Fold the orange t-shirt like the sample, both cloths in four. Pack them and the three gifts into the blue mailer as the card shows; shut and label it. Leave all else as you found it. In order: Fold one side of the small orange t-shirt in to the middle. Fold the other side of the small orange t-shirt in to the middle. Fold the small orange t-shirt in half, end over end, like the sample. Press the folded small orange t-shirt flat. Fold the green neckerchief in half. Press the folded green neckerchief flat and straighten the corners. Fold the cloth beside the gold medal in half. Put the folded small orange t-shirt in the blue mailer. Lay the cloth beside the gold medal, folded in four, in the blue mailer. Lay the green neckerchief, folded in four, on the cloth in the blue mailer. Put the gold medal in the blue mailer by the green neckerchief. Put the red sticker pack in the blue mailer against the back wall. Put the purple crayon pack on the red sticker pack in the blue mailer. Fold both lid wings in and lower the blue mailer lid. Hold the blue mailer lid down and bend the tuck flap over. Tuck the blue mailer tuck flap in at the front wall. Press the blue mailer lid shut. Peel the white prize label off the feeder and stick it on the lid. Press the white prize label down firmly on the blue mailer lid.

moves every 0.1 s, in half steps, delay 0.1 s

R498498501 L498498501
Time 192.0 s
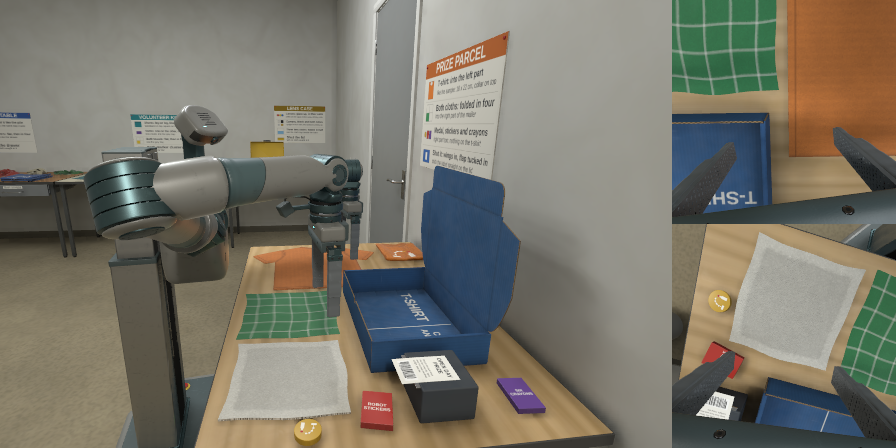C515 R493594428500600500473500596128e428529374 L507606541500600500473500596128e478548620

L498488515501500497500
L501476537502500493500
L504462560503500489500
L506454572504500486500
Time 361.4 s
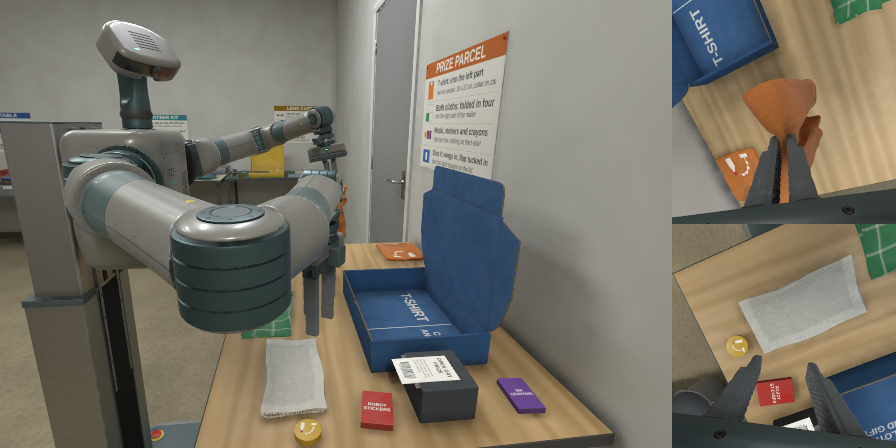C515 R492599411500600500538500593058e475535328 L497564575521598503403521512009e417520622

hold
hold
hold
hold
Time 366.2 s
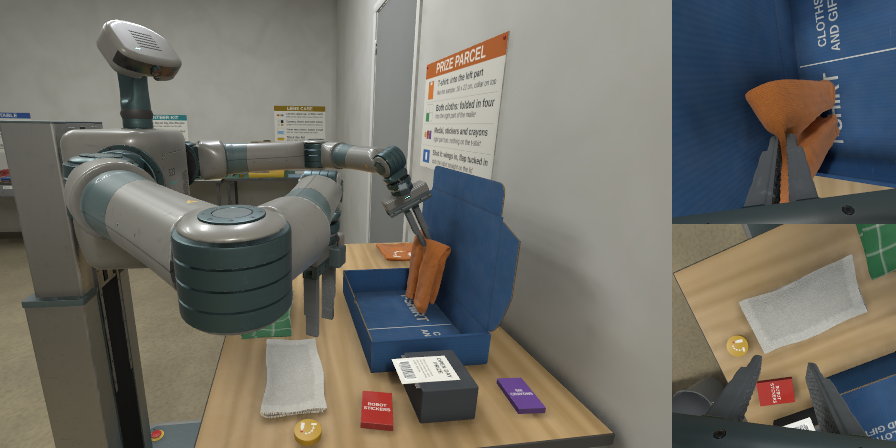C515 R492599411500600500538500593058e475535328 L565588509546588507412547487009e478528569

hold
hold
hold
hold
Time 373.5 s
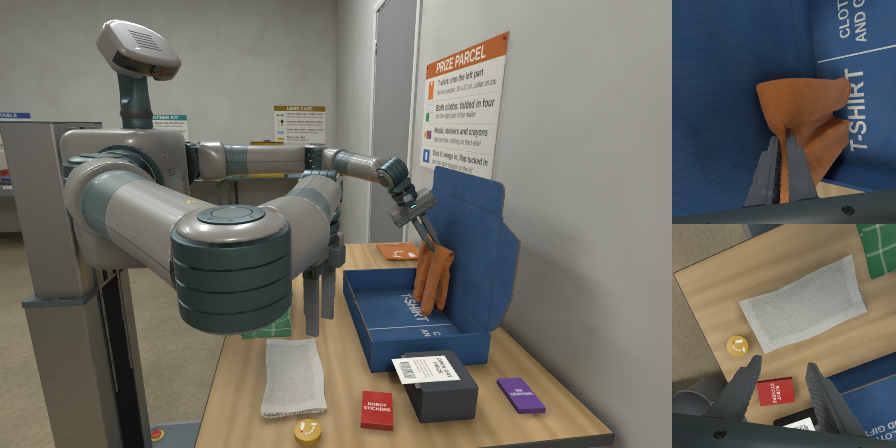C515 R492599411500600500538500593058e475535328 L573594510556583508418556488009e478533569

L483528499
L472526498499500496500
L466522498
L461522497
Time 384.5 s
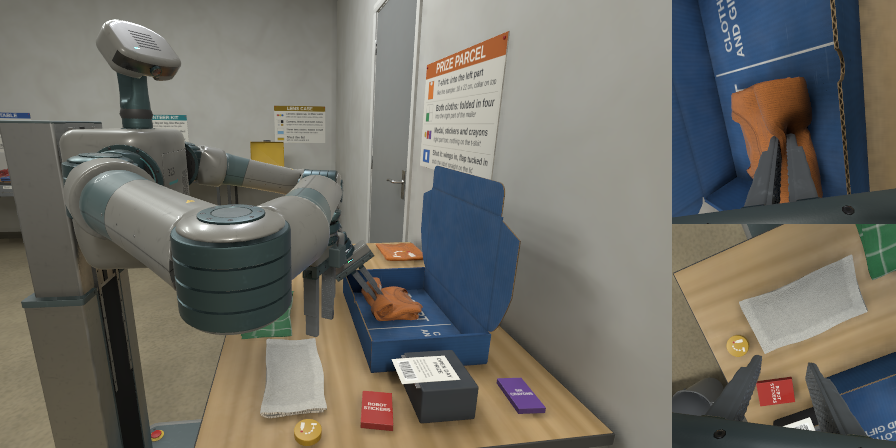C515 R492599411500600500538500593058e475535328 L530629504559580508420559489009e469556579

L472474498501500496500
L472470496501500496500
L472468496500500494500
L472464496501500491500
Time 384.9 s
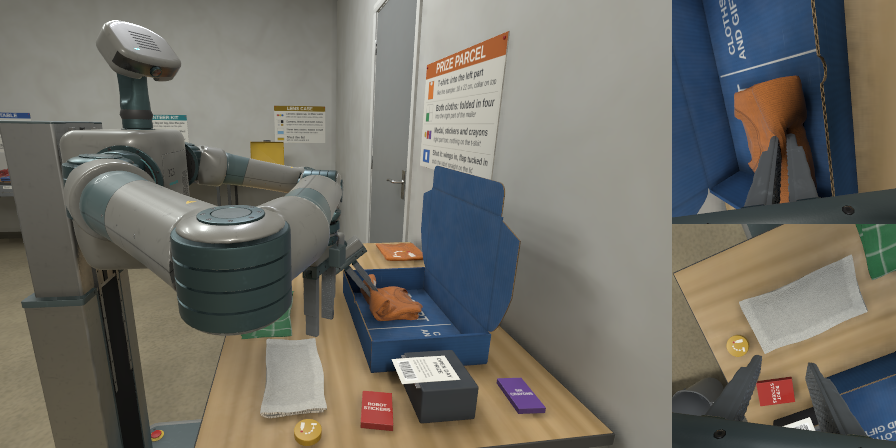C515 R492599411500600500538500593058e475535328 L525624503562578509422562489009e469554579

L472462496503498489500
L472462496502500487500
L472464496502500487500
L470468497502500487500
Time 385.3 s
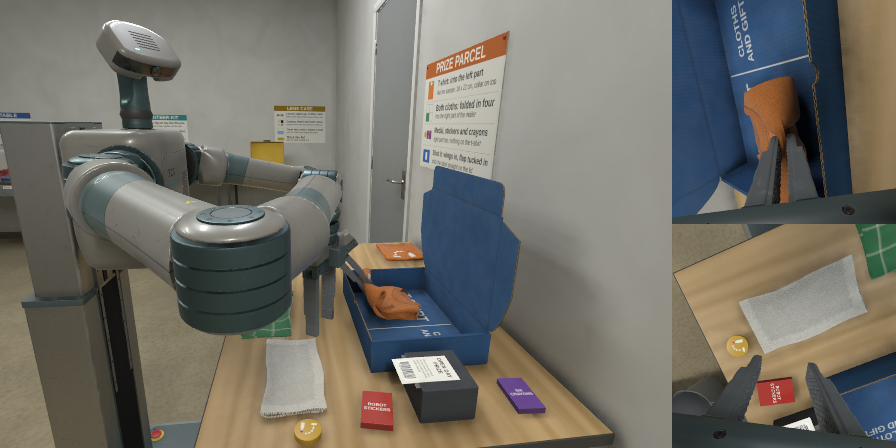C515 R492599411500600500538500593058e475535328 L520617503567574510427568490009e469553580

L470472497502498487500
L467476496502500487500
L467480496500500487500
L465482496500500487500
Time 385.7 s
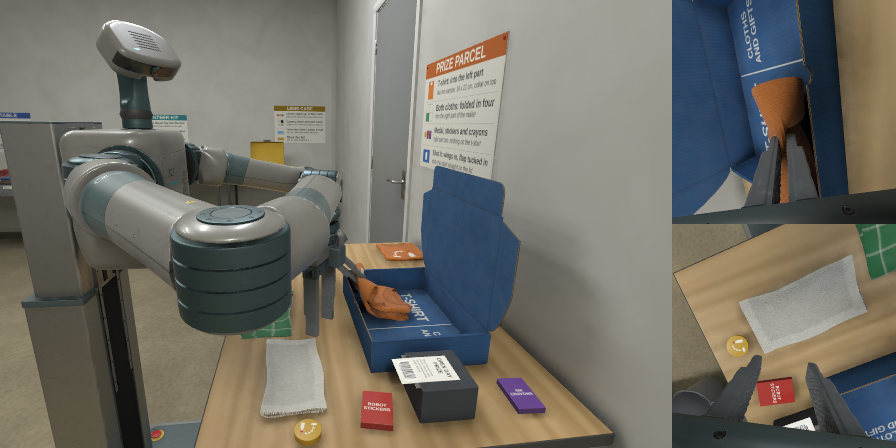C515 R492599411500600500538500593058e475535328 L516614502572569510432572490009e470554579

L468486497501500489500e505504488
L470488497501500489500e510492484
L479492498
hold
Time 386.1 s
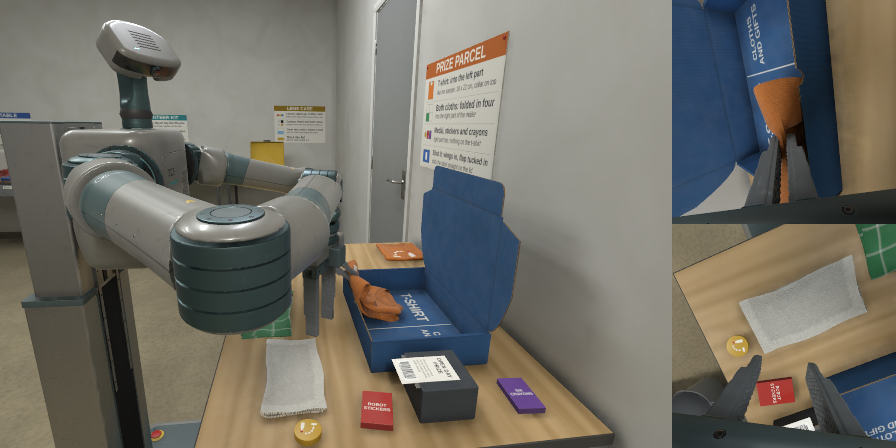C515 R492599411500600500538500593058e475535328 L511612501576565510436576490009e471554577

hold
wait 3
L498498501502500499500
L498500501
hold
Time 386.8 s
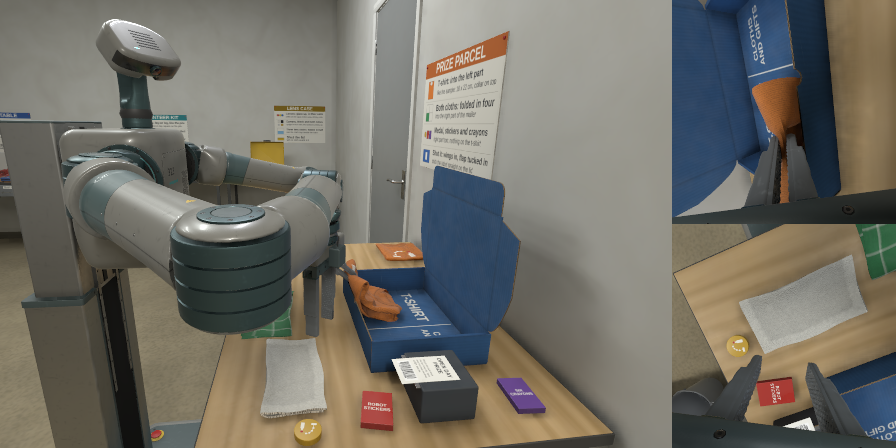C515 R492599411500600500538500593058e475535328 L511612501576564511436577491009e471554576

hold
L498498501
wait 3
L496498501
L489498499499500504500
L480500498497500511500
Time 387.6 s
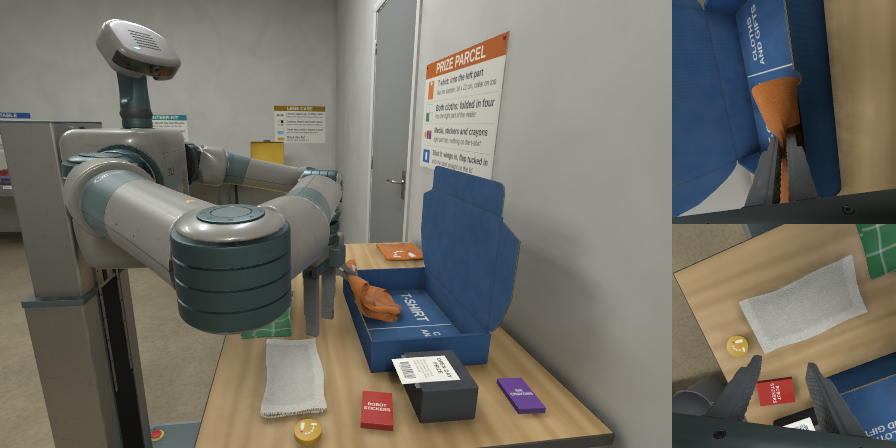C515 R492599411500600500538500593058e475535328 L511612501576564511436576491009e471554576

L474500498497500516500
L472500498497500516503
L479500498498500513500
L487498500499500509510
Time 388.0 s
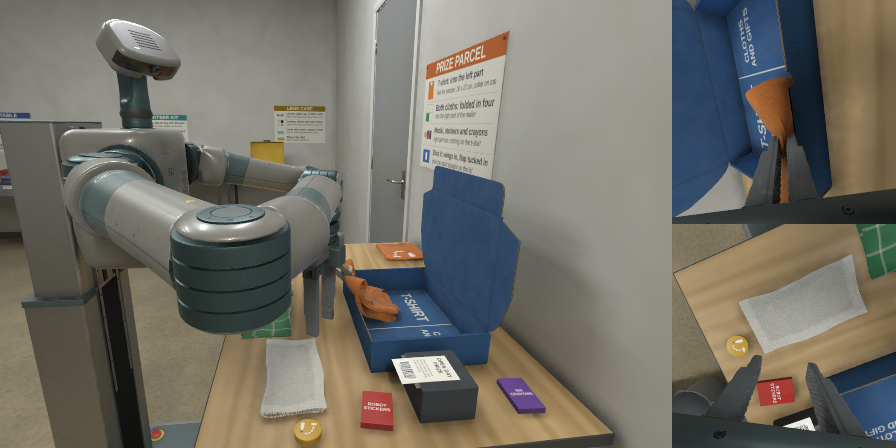C515 R492599411500600500538500593058e475535328 L507613500570571510430571490012e471553577

hold
L496496501499500504512
hold
L494494502499498504505
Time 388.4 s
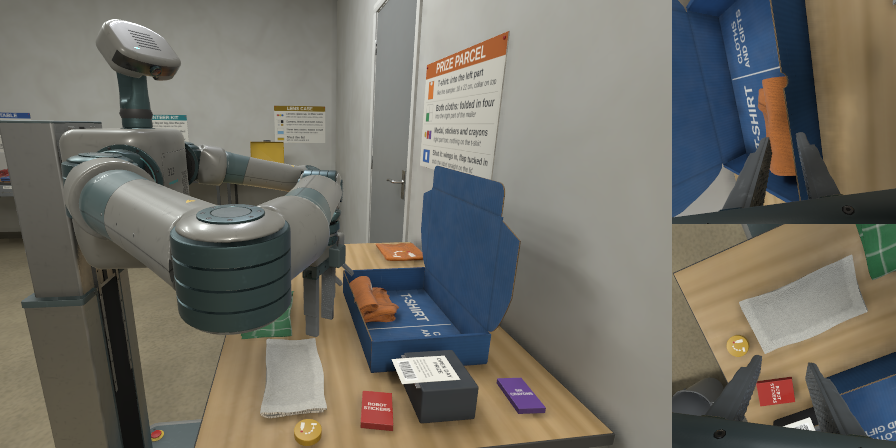C515 R492599411500600500538500593058e475535328 L506613500567573509427568490035e471552577

L481490500499500511500
L465480496499500517507
L459472496498502521500
L463466495497502524508
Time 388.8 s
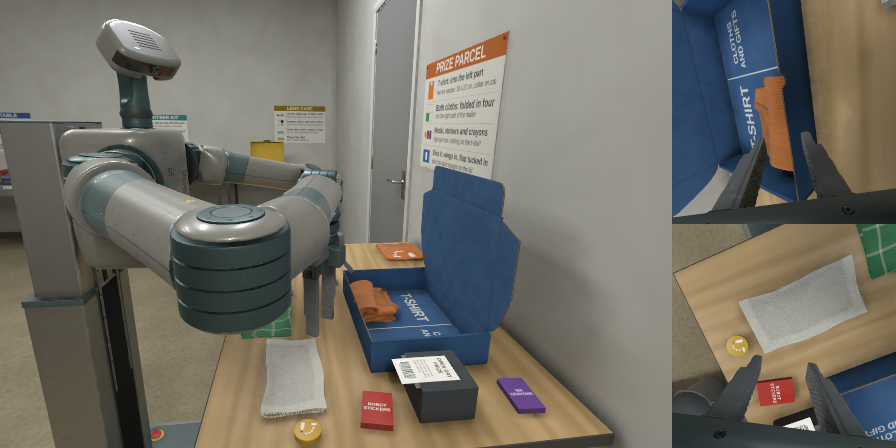C515 R492599411500600500538500593058e475535328 L503611500562578509423563489047e472549577

L476460497501510525500
L485452498506516525509
L492446500510522526500
L492442500510526526507
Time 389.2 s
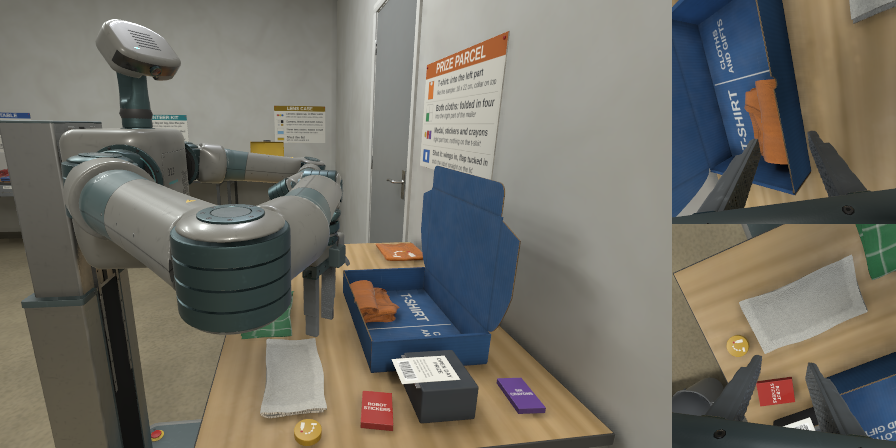C515 R492599411500600500538500593058e475535328 L499604499551586507414551495064e472540579

L494448500510528526500e497432511
L494458500510530524503
L500470500510534520500
L504480501509538516504
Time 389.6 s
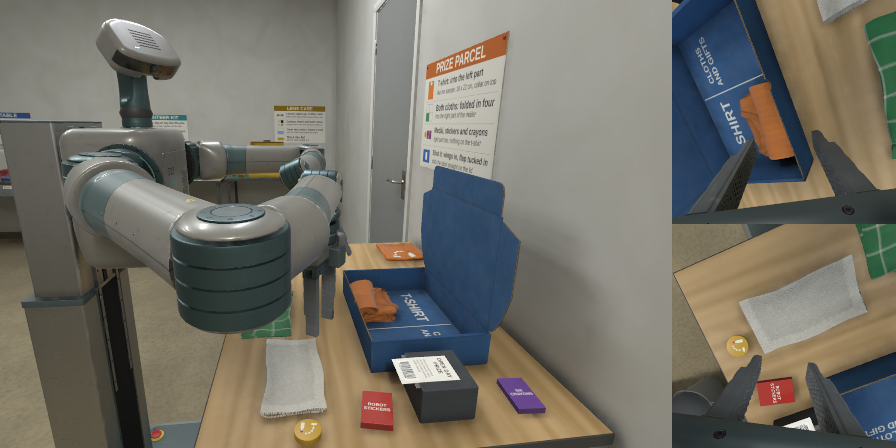C515 R492599411500600500538500593058e475534328 L498596499538592505408538513074e471530580

L511486503510540513500
L518488505510540513503
L527488506510538512500
L531488505508538512500
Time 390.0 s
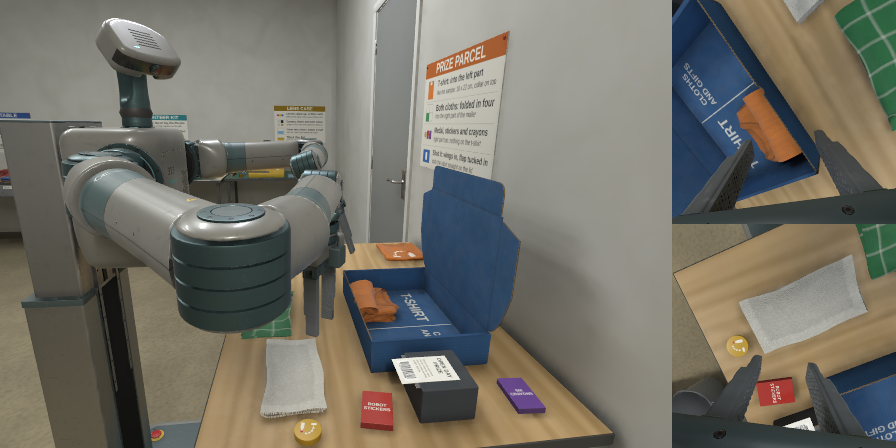C515 R492599411500600500538500593058e475534328 L501593500530595503412527539081e471526582

L535490506507538510500
L540492506509538510505
L542494508509536510500
L545494509509534510500
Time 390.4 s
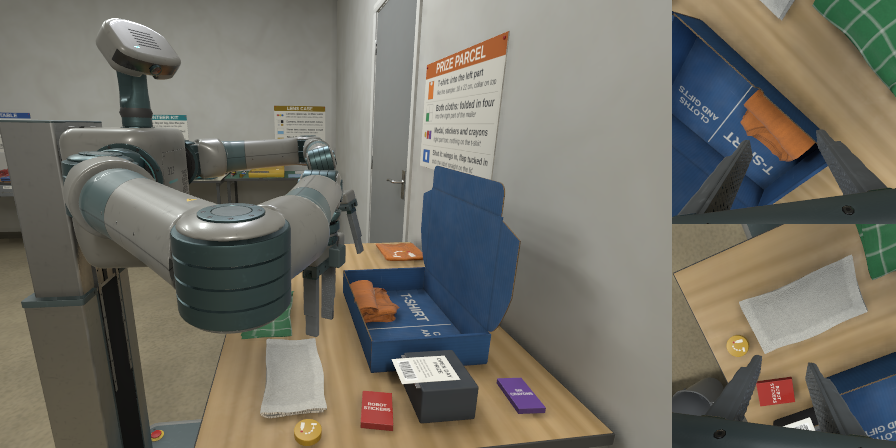C515 R492599411500600500538500593058e475534328 L507592500525597502420520556086e471525582

L547496508507532510500
L547496508507532508505
L545498509507530508500
L540498508506526506500
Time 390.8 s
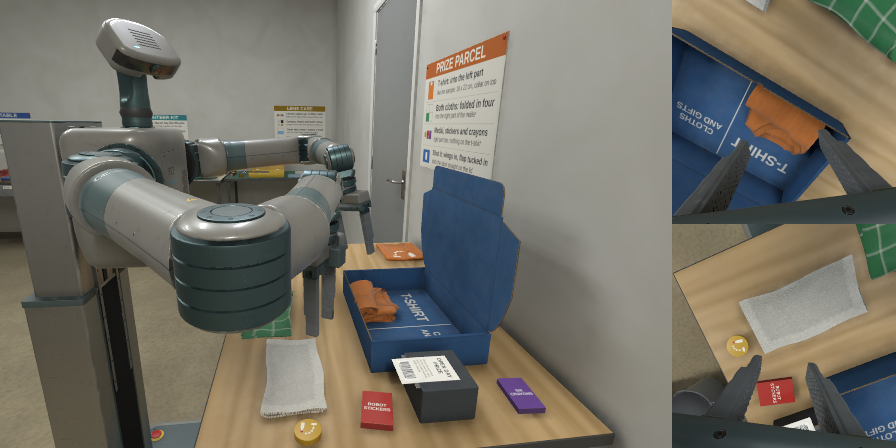C515 R492599411500600500538500593058e475534328 L515592502519598502431512572091e472524580

L529498506506518505500
hold
hold
hold
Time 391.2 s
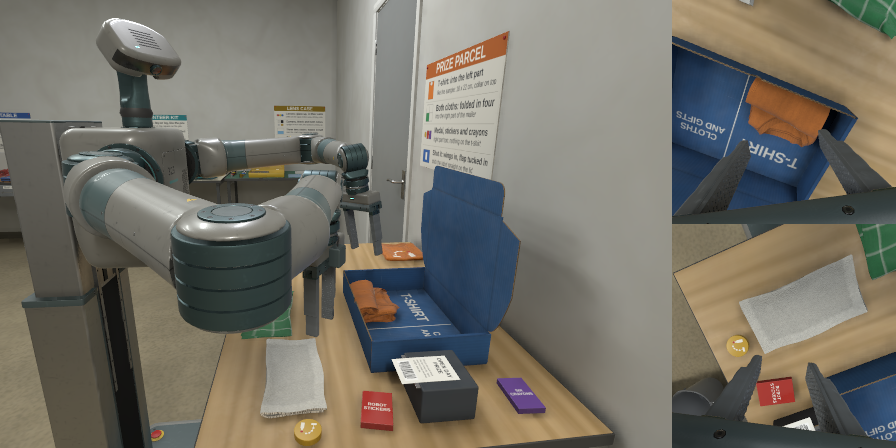C515 R492599411500600500538500593058e475534328 L520592502517599503439508579091e473523578

hold
hold
L506500505498490501493
L513500507497482503485
L519502509497474505500
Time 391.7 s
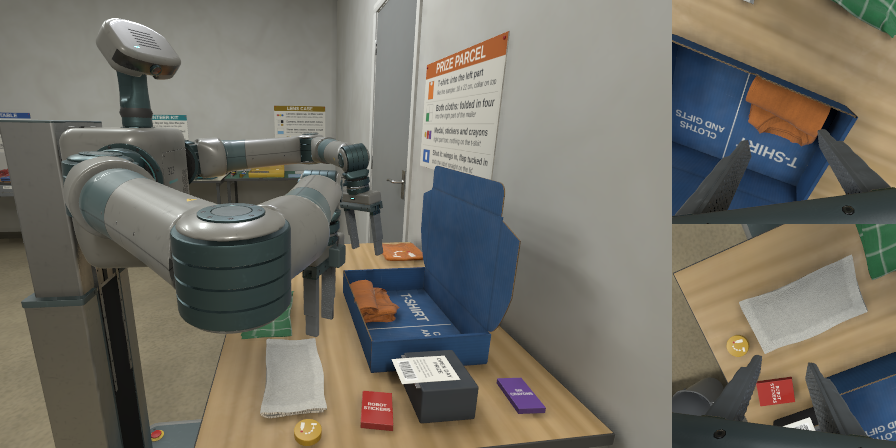C515 R492599411500600500538500593058e475534328 L521592503516599503435508576076e473524578

L522502510498470507491
L522504510498466507500
L522506510498464507490
L522508510498464507500
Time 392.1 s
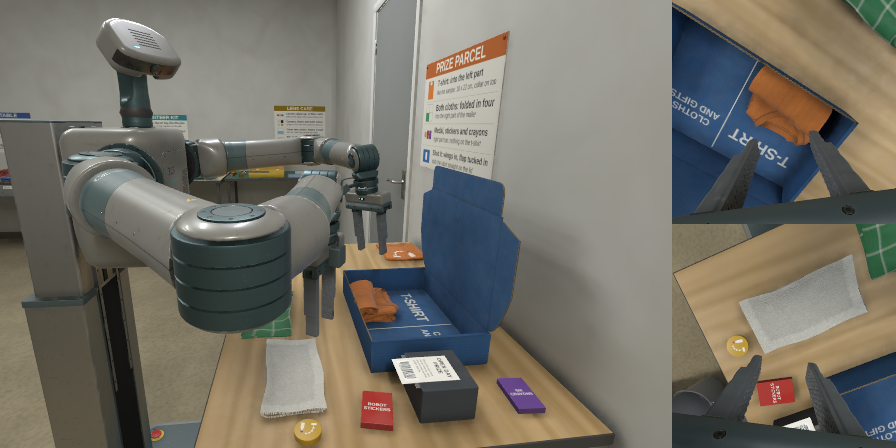C515 R492599411500600500538500593058e475534328 L525593504511599504422506562057e475525575

L522512510496462508490
L522514510496460508500
L519518509496460508489
L519520509498458507500e511508480
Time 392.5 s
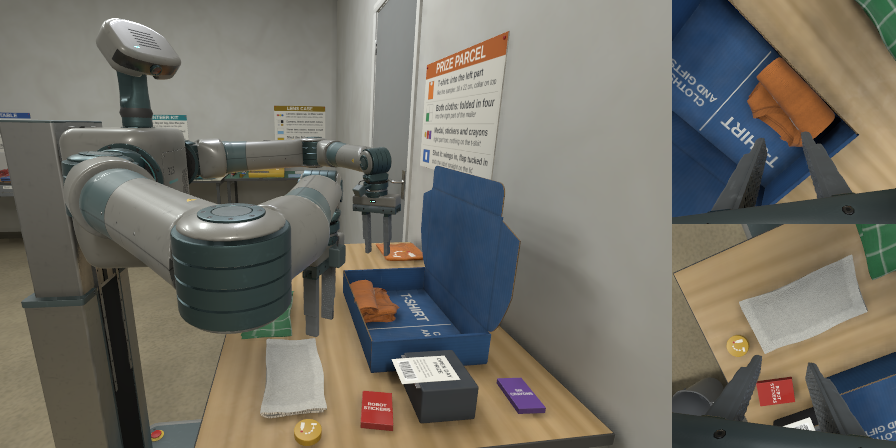C515 R492599411500600500538500593058e475534328 L530596506504600504408502540036e476527572

L515522508498458507489
L514524506496458508500
L512526505497458509489
L510530505497456509500
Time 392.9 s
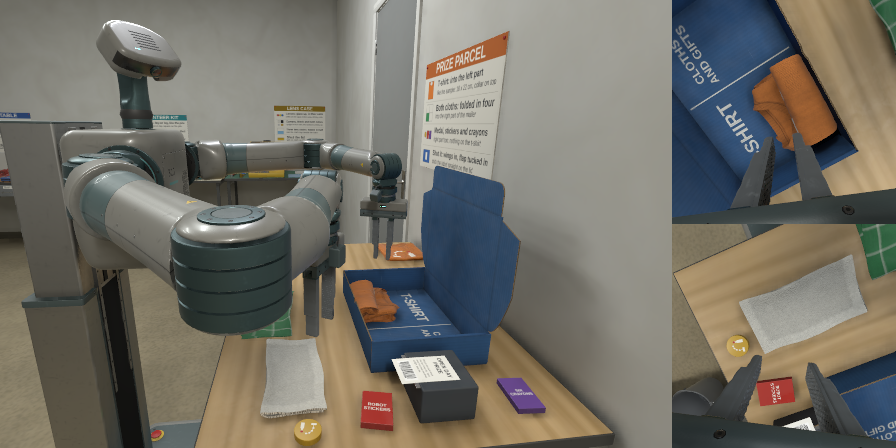C515 R492599411500600500538500593058e475535328 L533600507498600503401498516014e478529570

L508530504497456509493
L503532503496458508500
L501534502496460508495
L498538501497470505500
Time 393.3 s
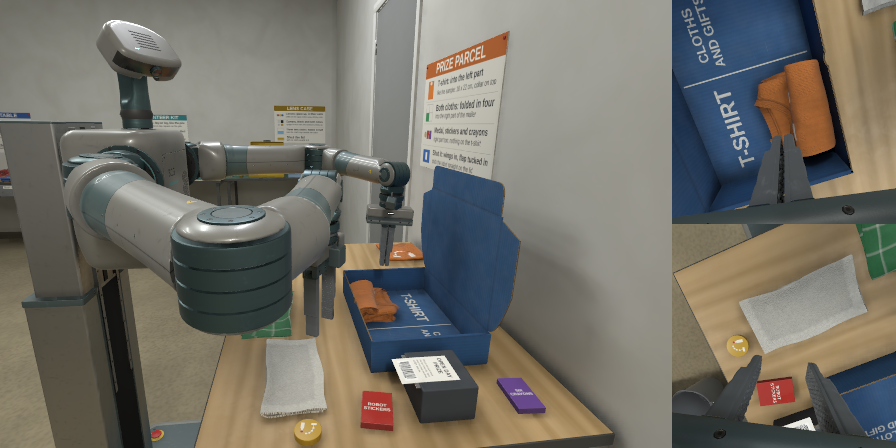C515 R492599411500600500538500593058e475535328 L534605507493600500400493494000e478533568

L498544501499482503500
L498554501
L499564503
L499570503
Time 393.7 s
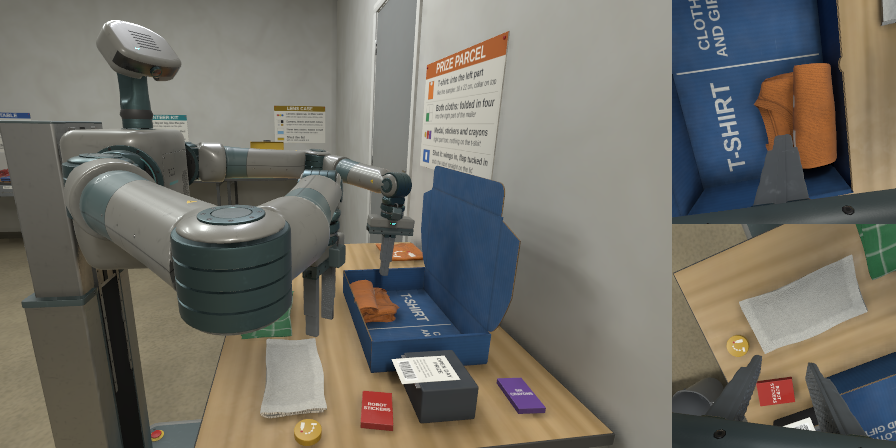C515 R492599411500600500538500593058e475535328 L534614507492600499401492486000e479538567

L498574501
L498572501
L496568501
L497554503
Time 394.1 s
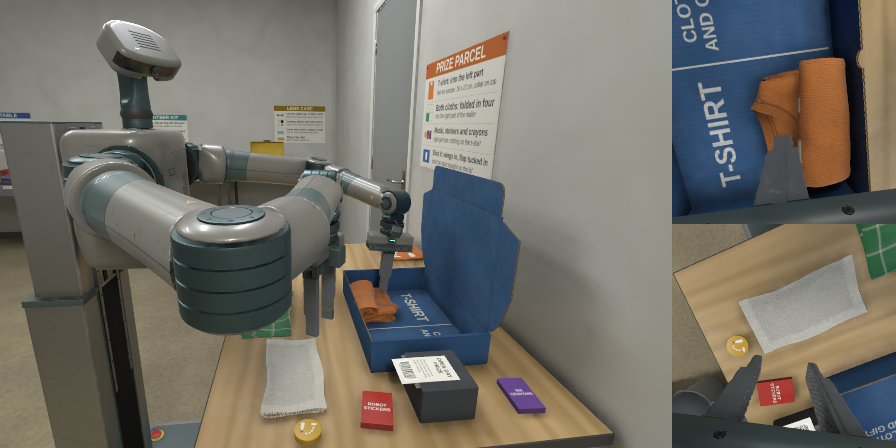C515 R492599411500600500538500593058e475535328 L534627507492600499401491486000e478545566

L496542501
L498532501
L498530501
L499528503
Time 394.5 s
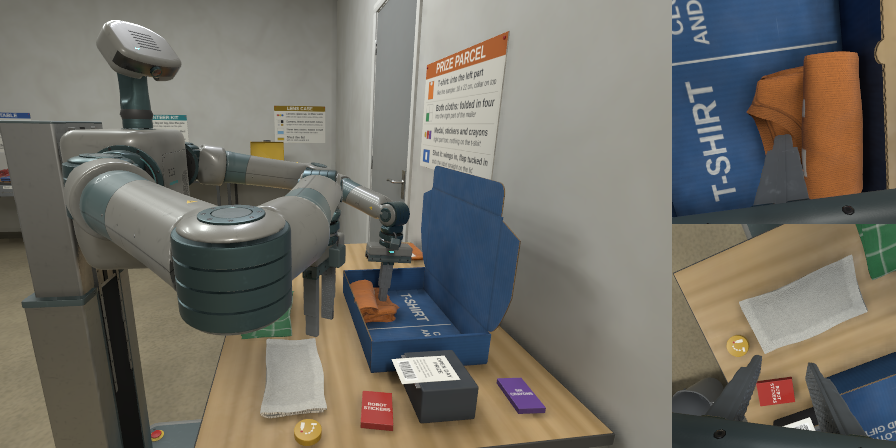C515 R492599411500600500538500593058e475535328 L534634507492600499401492486000e478549565

L498524501
L498516501
L498508501
hold
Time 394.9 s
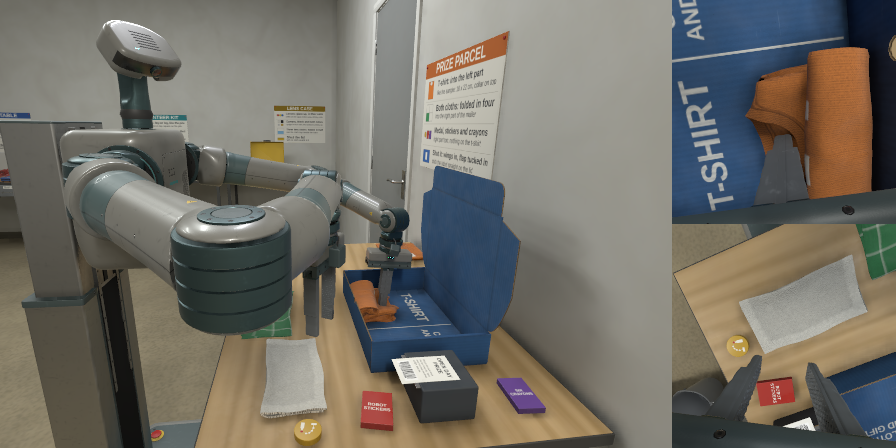C515 R492599411500600500538500593058e475535328 L534637507492600499401492486000e478551565

hold
hold
hold
hold
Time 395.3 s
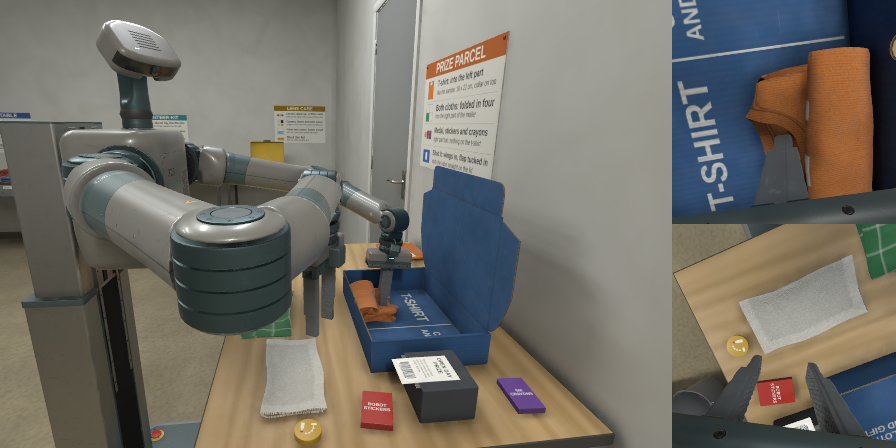C515 R492599411500600500538500593058e475535328 L534637507492600499401492486000e478551565

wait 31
L498500501501500496500
L498502501501500491500
L498502501502500487500
L498502501502500487500
L496502501501500489500
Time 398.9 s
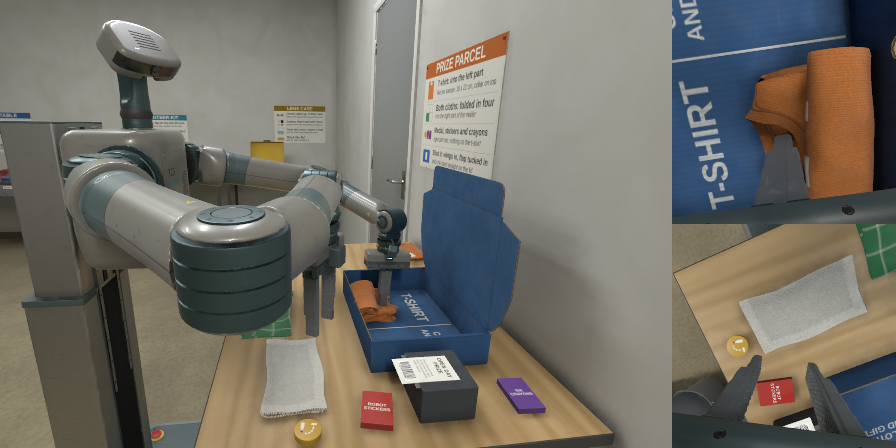C515 R492599411500600500538500593058e475535328 L534637507497600500401497486000e477551567

hold
L499502503
hold
hold
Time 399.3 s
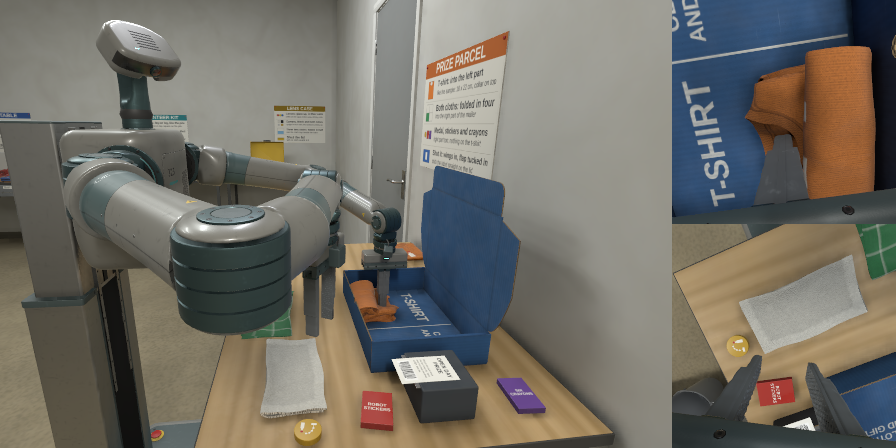C515 R492599411500600500538500593058e475535328 L534637507500600500401500486000e477551568

hold
L505502503
L513502502499500498500
L520502504
L525502505501500496500
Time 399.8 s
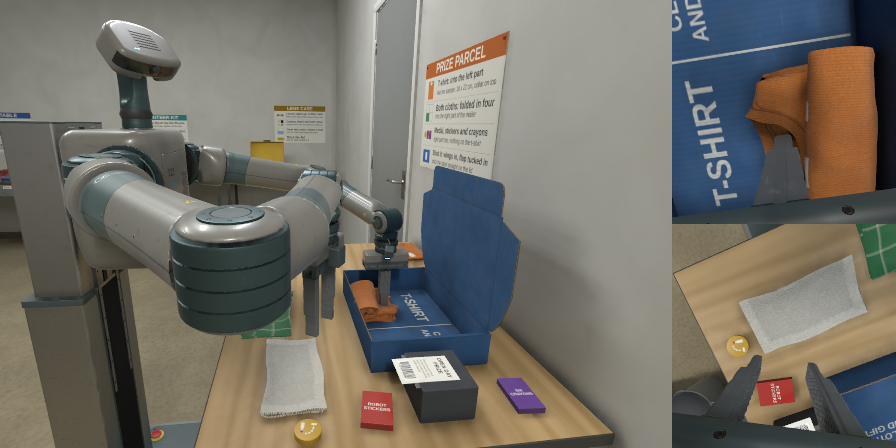C515 R492599411500600500538500593058e475535328 L536637507501600500401501486000e477551567

L526502504501500496500
L529502506500500494500
L529502506
L531502505500500494500
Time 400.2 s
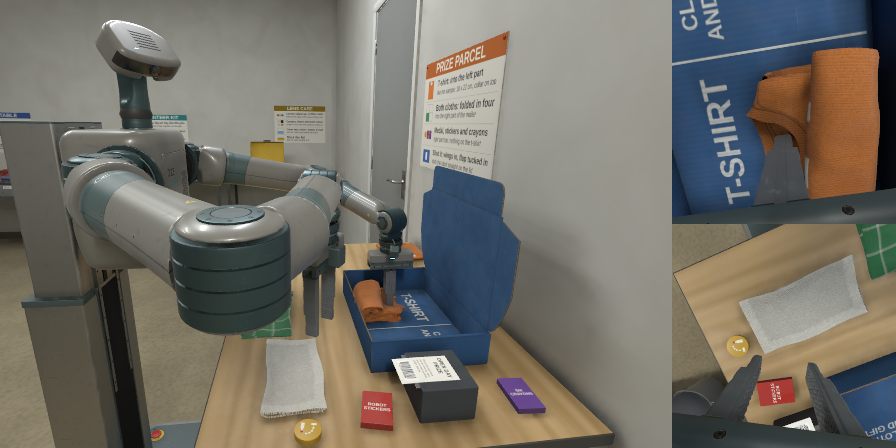C515 R492599411500600500538500593058e475535328 L541637508503600500401503486000e478551565

L533500504
L533500504502500493500
L535502506502500493500
L535502506502500493500
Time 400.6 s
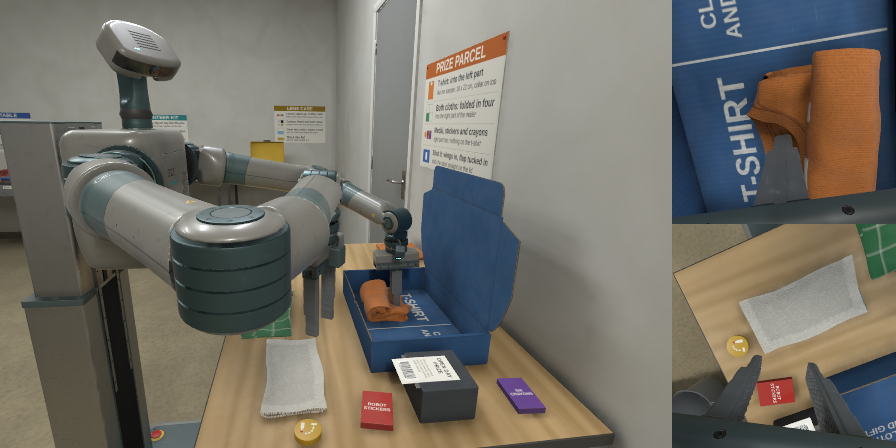C515 R492599411500600500538500593058e475535328 L547637508506600501401506486000e479551562

L535500506500500494500
L533500506500498492500
L533500506500500492500
L533500506500500492500
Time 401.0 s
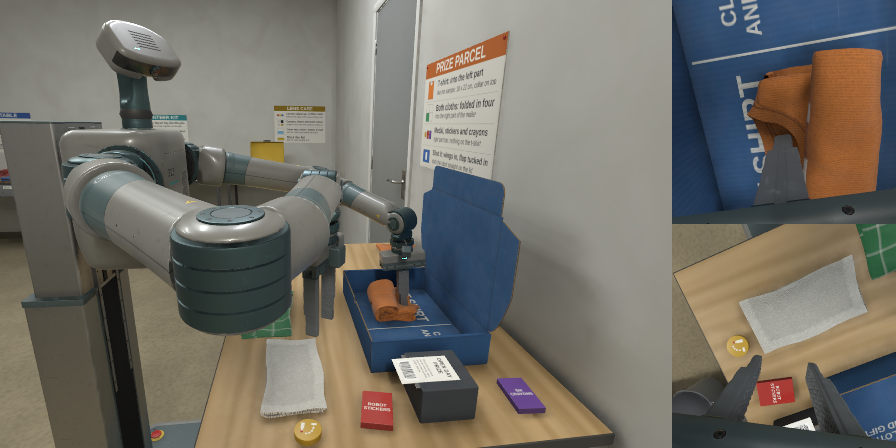C515 R492599411500600500538500593058e475535328 L552637509509600501401509486000e480551560

L531502505500500494500
L531502505500500494500
L528502504502500493500
L526502504
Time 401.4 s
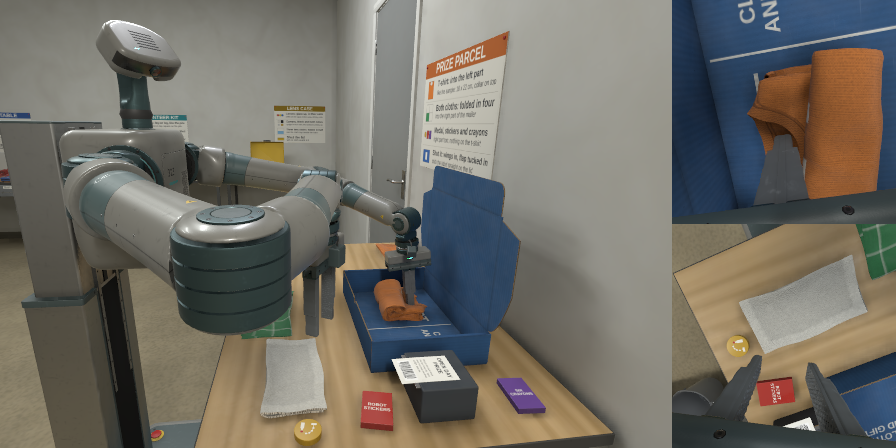C515 R492599411500600500538500593058e475535328 L557637509512599502402513486000e481551557

L525502505500500494500
L525502505
L516502505501500496500
hold
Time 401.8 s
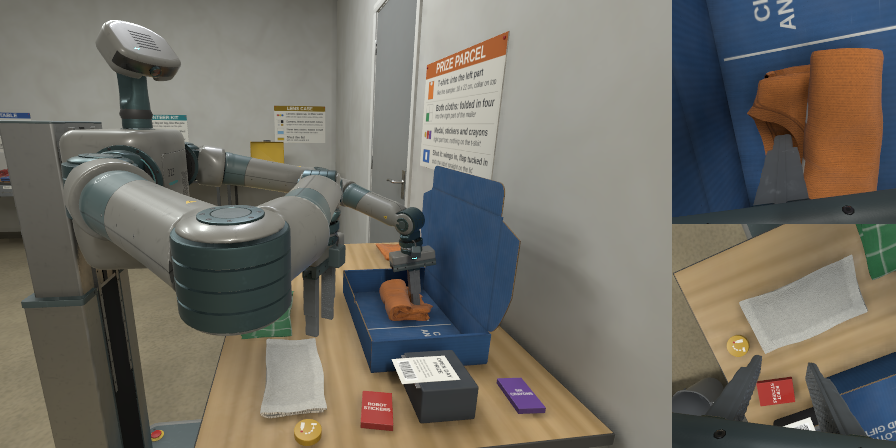C515 R492599411500600500538500593058e475535328 L561637510515599502402515486000e482551555

hold
L501502502
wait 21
L499492503498500501500
L501482502499500503500
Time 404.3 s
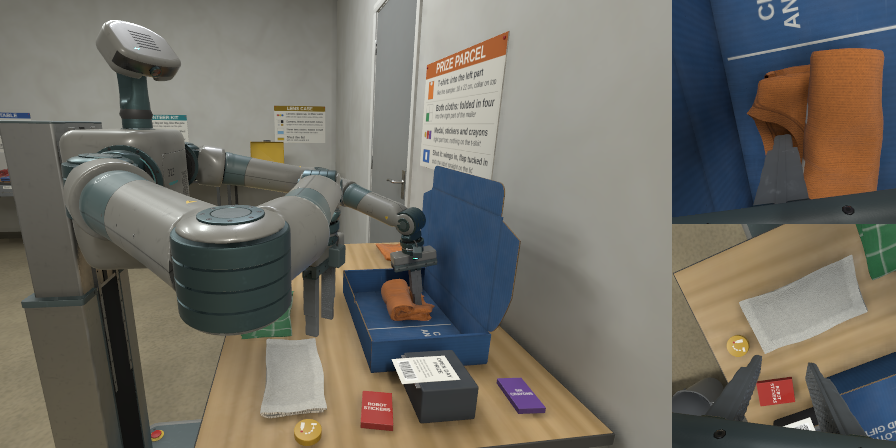C515 R492599411500600500538500593058e475535328 L562637510515599503402515486000e482551555

L501474502
L498472501499500504500
L494474500498500507500
L489480499497500511500
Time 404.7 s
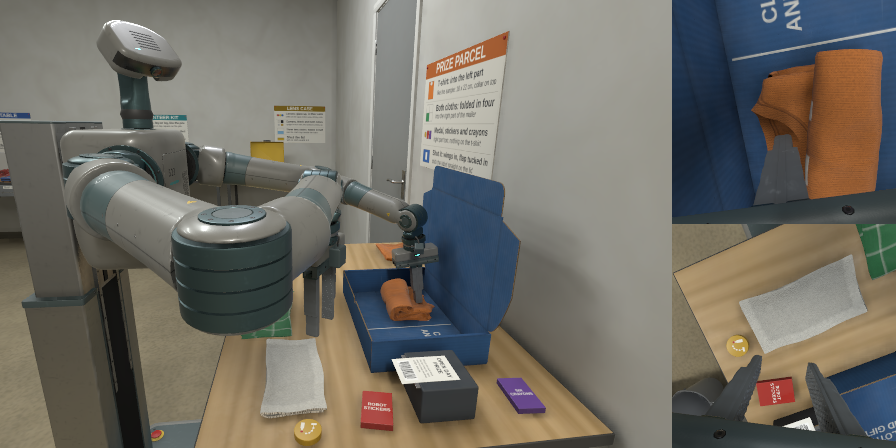C515 R492599411500600500538500593058e475535328 L562633510512599502402513486000e482549554

L479486498498500513500
L467492496498500515500
L458494494499500517500
L456494493497500518500
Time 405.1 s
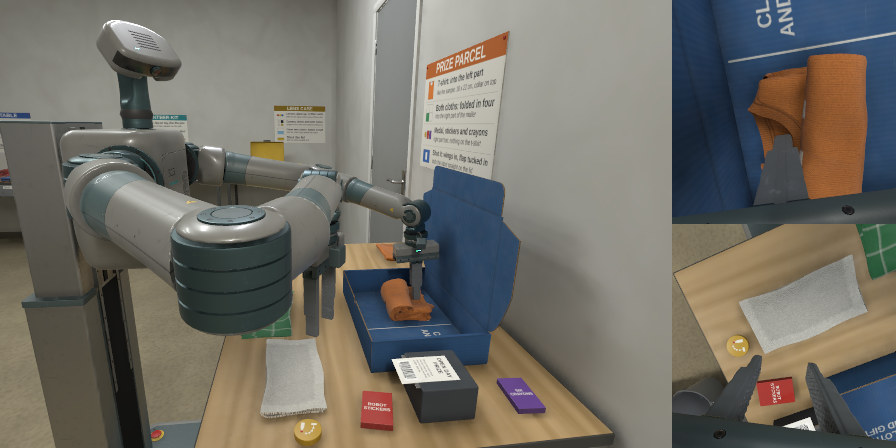C515 R492599411500600500538500593058e475535328 L558632509505600501401505486000e483548553

L458492494497500518500
L461492495497500518500
L463494497497500516500
L465494494498500515500
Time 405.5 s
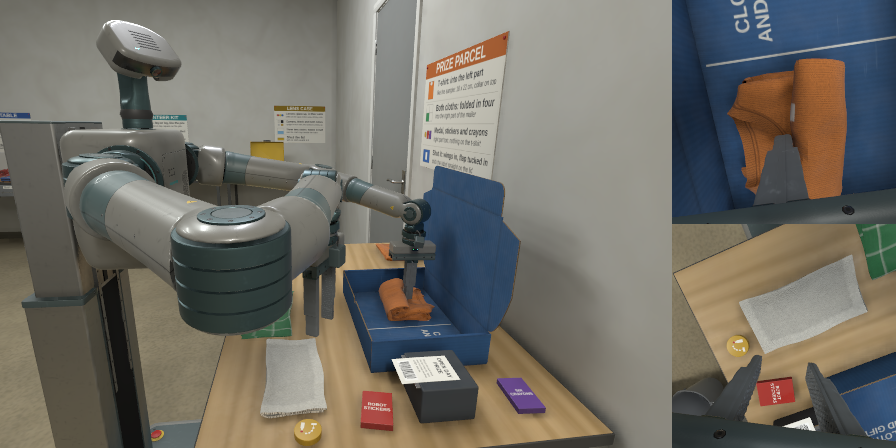C515 R492599411500600500538500593058e475535328 L551631508494600499401494486000e483548553

L467494496498500513500
L472494496497500511500
L479496500499500509500
hold
